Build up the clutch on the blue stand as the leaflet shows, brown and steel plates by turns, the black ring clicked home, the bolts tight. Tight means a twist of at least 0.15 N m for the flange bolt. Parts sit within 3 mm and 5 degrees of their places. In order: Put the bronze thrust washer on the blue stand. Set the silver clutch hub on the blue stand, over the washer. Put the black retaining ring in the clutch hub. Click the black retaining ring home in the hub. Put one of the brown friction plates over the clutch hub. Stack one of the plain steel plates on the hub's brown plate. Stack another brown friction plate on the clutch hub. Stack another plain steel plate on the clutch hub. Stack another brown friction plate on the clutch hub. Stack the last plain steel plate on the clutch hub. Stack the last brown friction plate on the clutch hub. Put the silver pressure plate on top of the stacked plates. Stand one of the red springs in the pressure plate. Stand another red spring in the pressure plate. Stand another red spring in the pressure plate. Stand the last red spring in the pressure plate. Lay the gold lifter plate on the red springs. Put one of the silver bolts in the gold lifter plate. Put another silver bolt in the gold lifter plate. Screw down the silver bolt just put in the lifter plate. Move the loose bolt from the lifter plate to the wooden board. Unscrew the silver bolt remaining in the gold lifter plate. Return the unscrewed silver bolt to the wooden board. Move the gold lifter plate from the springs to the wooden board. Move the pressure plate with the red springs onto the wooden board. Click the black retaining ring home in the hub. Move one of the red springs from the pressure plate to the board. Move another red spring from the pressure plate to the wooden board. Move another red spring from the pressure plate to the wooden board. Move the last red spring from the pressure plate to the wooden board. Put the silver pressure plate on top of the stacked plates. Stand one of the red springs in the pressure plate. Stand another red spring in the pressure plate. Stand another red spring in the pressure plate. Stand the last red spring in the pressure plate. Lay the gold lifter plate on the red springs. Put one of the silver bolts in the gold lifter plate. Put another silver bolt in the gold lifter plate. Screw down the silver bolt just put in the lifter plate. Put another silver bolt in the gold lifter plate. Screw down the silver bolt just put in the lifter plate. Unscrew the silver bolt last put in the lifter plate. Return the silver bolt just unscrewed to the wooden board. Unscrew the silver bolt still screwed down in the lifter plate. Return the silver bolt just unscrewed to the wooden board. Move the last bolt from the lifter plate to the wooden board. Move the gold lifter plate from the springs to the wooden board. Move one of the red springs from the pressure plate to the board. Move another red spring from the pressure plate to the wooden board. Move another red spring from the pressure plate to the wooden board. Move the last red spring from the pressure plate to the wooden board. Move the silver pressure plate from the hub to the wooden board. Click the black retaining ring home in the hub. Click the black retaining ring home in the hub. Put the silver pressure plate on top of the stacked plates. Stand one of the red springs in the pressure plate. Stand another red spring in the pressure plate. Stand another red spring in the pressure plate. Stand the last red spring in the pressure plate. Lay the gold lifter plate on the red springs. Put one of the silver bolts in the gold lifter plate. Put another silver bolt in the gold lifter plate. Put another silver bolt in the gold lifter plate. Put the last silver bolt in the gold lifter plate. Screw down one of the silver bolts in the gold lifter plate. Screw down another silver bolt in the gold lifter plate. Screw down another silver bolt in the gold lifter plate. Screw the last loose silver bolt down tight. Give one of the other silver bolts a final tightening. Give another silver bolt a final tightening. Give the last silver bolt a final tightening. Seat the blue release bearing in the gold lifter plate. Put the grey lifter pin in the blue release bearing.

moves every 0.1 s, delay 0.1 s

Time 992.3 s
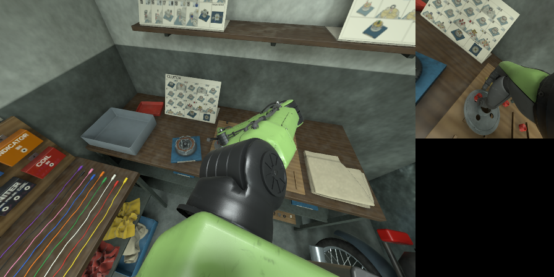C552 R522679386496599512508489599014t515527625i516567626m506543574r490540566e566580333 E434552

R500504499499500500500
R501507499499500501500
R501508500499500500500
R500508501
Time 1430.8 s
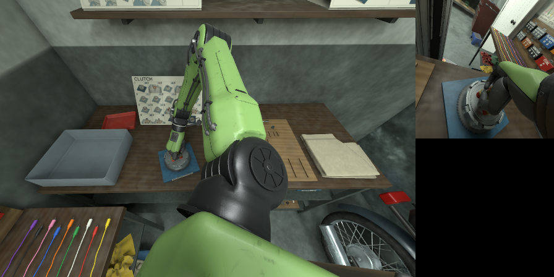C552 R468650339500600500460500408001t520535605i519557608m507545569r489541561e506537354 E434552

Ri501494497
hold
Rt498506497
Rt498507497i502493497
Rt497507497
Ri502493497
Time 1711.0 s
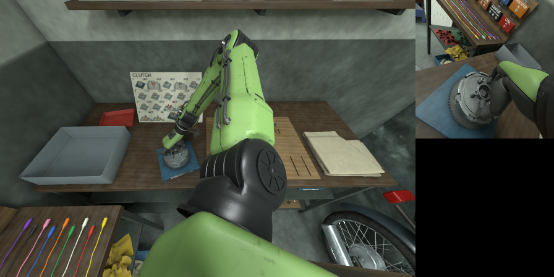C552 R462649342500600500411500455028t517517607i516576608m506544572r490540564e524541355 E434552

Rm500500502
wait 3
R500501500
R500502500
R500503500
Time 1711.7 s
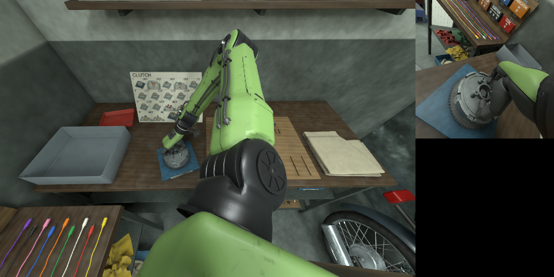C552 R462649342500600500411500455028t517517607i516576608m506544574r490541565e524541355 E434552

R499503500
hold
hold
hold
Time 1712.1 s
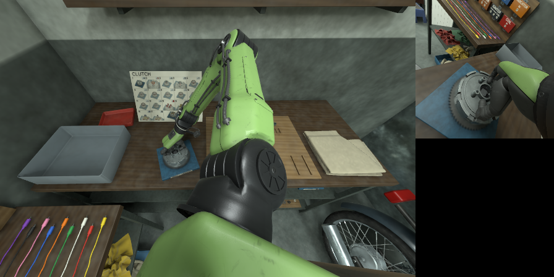C552 R462649342500600500411500455028t517517607i516576608m506544574r490541565e523541355 E434552

hold
R501501500
R501502500m500499501
R500502500
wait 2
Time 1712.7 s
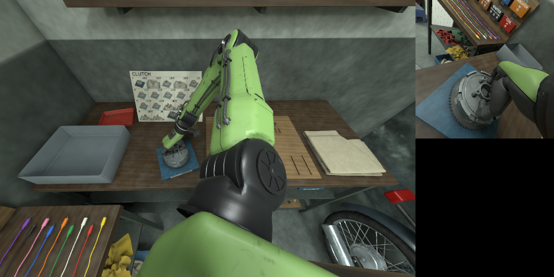C552 R462649342500600500411500455028t517517607i516576608m506543574r490541565e524541355 E434552

Rm499500500
hold
Rt499502500i500497500m500501500
Rt500505500i501495500
hold
Rt501504500i501495500
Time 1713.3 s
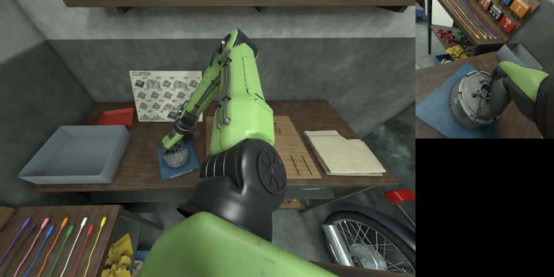C552 R462649342500600500411500455023t516520607i517573608m506543574r490541565e524541355 E434552

Rt500498500i500495500
Rt500499499i500499499
Rt500502499i500497499m500500498r500500499
Rt500507499i501496498m500500497r500500497
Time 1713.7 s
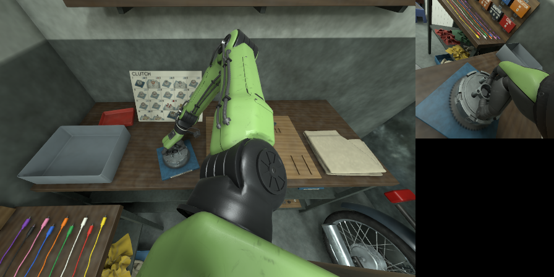C552 R462649342500600500411500455023t516519606i517570607m506544574r490541565e524541355 E434552

Rt500506499m500500497
Rt500507498i501493498m500500497r500500497
Rm500500497r500500497
Rm500500497
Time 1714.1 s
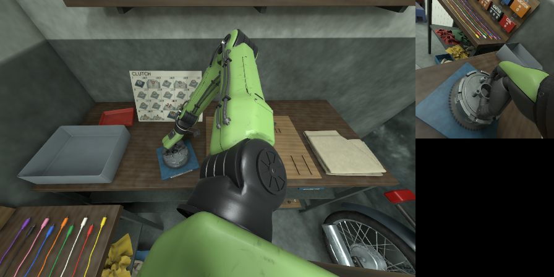C552 R462649342500600500411500455020t516522606i517570607m506544570r490541562e524541355 E434552

Rt501504499i501495499m500500497r500501497
Rm500500497r500501497
Rm500500497
R500499500m500500497r500501498
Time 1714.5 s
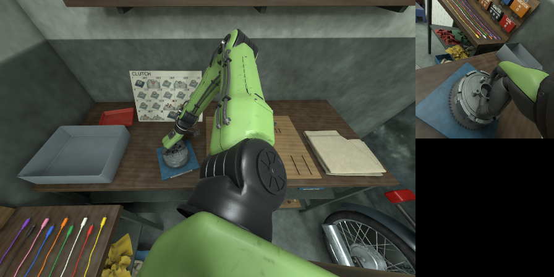C552 R462649342500600500411500455020t517522606i517570608m506544566r490542558e524541355 E434552

R500497499
R500496499t499502499i500496499
R500496499m500500501r500500501
R500496500m500500502
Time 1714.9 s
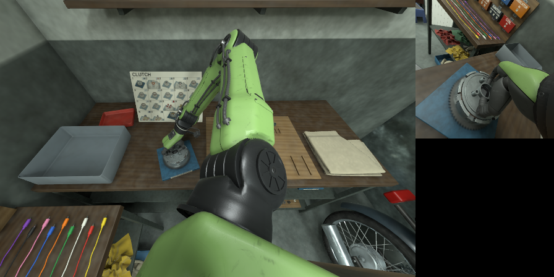C552 R462649342500600500411500455020t517522607i517571608m506544564r490543557e524541355 E434552

R500496500r500499502
R500496500i501495498
R500496499t500503499
Ri501494498m500500499r500501499
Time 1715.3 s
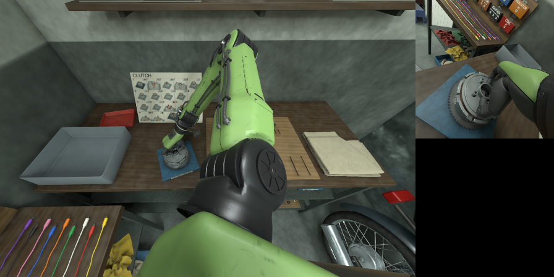C552 R462649342500600500411500455020t517522607i517571608m506544566r490542559e524541355 E434552

Rt500504499i501493498r500501498
Ri501493497m500501498
Rt500505498i501492497r500501498
Rm500501498
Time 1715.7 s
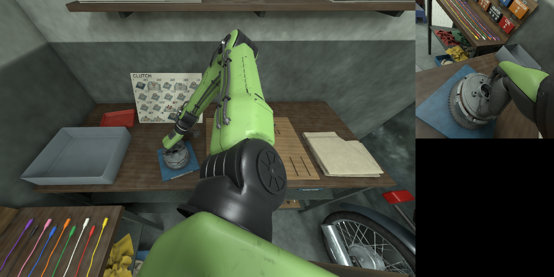C552 R462649342500600500411500455020t517522607i517570608m506545564r490543557e524541355 E434552

Rt500506498
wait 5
R500499500
R500498500
R500496500
R500496500
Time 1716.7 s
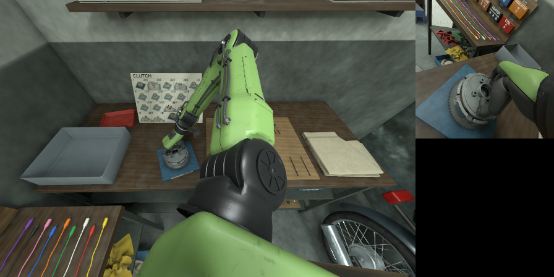C552 R462649342500600500411500455021t517522607i517570608m506545563r490543556e524541355 E434552

R500496500
R500496500
R500495499
R500496499
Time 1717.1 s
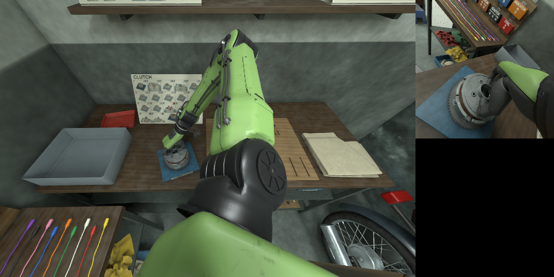C552 R462649342500600500411500455021t517522607i517570608m506545563r490543556e524541355 E434552

R500496500
R500497500
hold
hold
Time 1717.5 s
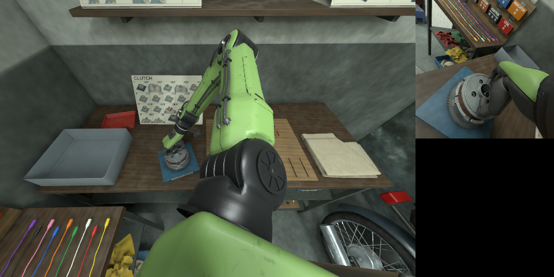C552 R462649342500600500411500455021t517522607i517570608m506545563r490543556e524541355 E434552

R499498499
hold
hold
R500500500
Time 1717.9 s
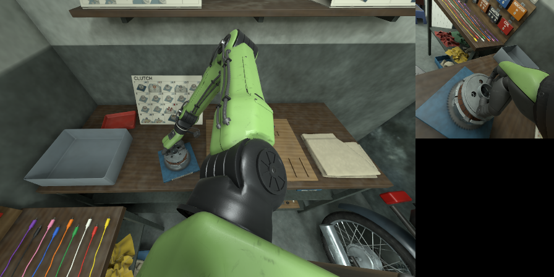C552 R462649342500600500411500455021t517522607i517570608m506545563r490543556e524541355 E434552

hold
R500496500e499496500
R500488499e499488500
R500479499e499480500
R500474499e499477500
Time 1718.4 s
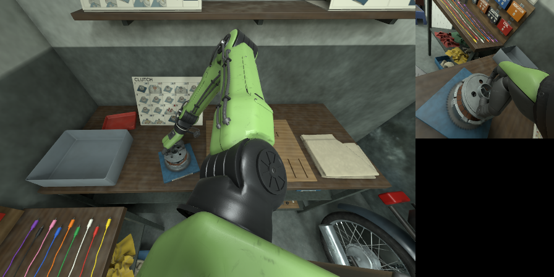C552 R462649342500600500411500455021t517522607i517570608m506545563r490543556e524542355 E434552

R501472500e499476500
R501473500e499477500
R502476500e499478500
R502483499e500482500
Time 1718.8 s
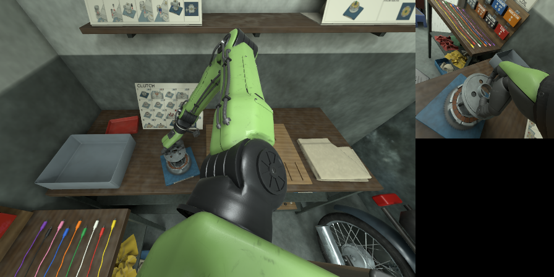C552 R462648342500600499411499454021t517522607i517570608m506545563r490543556e523542355 E434552

hold
hold
hold
hold
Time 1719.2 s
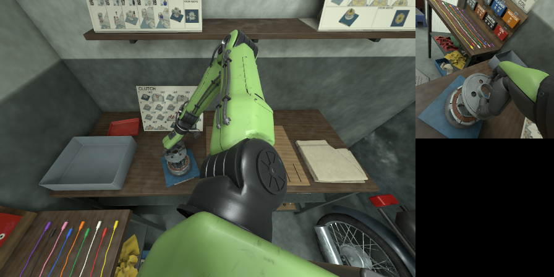C552 R462649342500600500411500455021t517522607i517570608m506545563r490543556e524541355 E434552

hold
R508506503
R516513506499501500500
R521517507499502500500
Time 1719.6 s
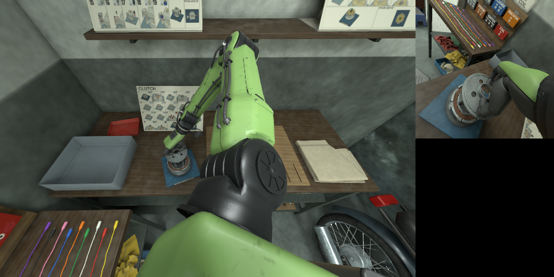C552 R465651343500600500411500455021t517522607i517570608m506545563r490543556e525542355 E434552

R521517508500502500500
R521517508500502499500
R521516507500502499500
R522515507500502500500
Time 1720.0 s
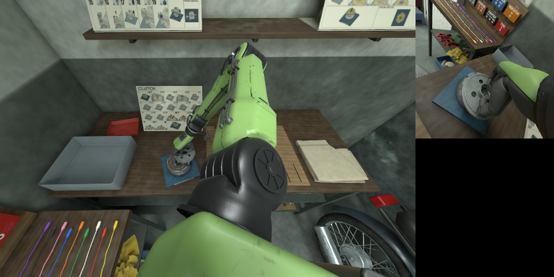C552 R474658346500600499409500458021t517522607i517570608m506545563r490543556e532548354 E434552

R523514508501503500500
R523513509
R524513509500502500500
R523513509500503500500
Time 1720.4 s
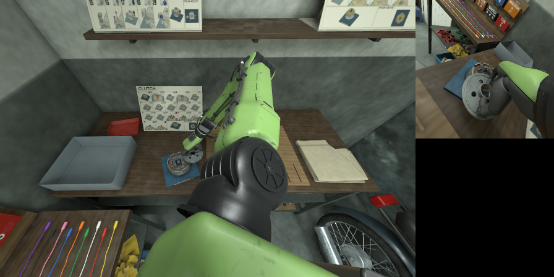C552 R484664350500600500408500461021t517522607i517570608m506545563r490543556e539553353 E434552

R523512508500503499500
R524511509500502499500
R525510509500502500500
R525510509500502500500
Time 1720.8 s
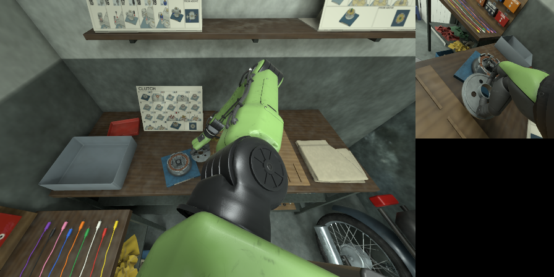C552 R495670354500600500407500464021t517522607i517570608m506545563r490543556e546557350 E434552

R525509509500503500500
R525508509500503500500
R525507509
R526506509500502499500
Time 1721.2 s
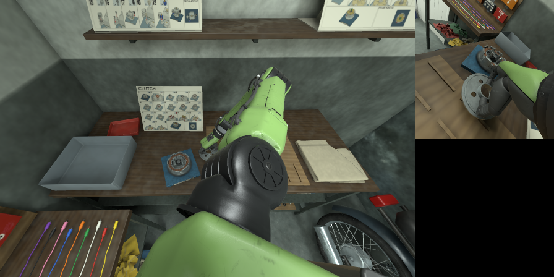C552 R506673358500600500405500468021t517522607i517570608m506545563r490543556e552561347 E434552

R525506510500503499500
R523504509500503500500
R519503507
R513502504500501500500
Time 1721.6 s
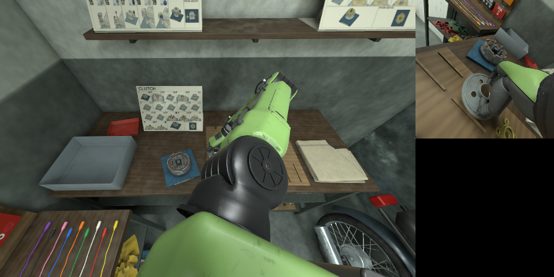C552 R516675362500600499404500472021t517522607i517570608m506545563r490543556e557564344 E434552

R507501502
R503500501
hold
R500499500t499505498
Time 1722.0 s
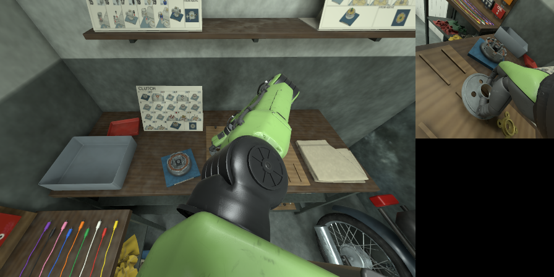C552 R519676363500600500404500472021t517522607i517570608m506545563r490543556e559564343 E434552

hold
R500500500
R500505500e500505500
R500512499e500512500
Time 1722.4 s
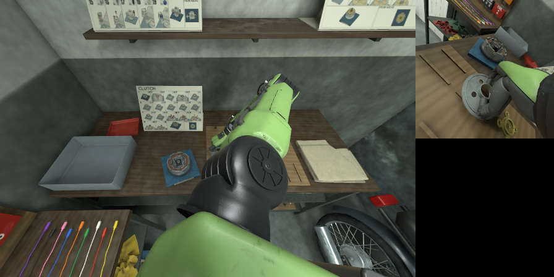C552 R519676363500600500404500472021t516522607i517570608m506545563r490543556e558564344 E434552

R500516500e500517500
R500514501e500515500
R499507501e500508500
hold
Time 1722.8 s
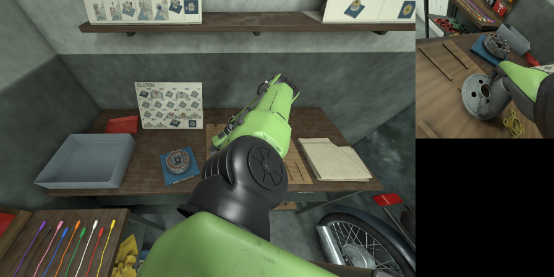C552 R519676363500600500404500472021t516522607i517570608m506545563r490543556e558564343 E434552

hold
hold
R500500499
hold
hold
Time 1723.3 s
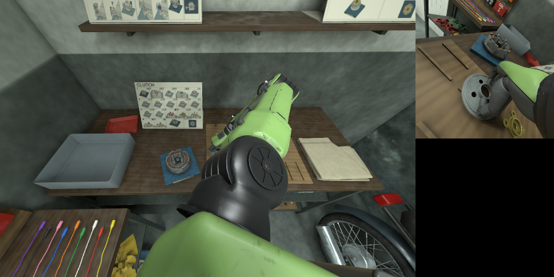C552 R519676363500600500404500472021t516522607i517570608m506545563r490543556e558564343 E434552

R500501500
R500503500
R500503500
R500503500
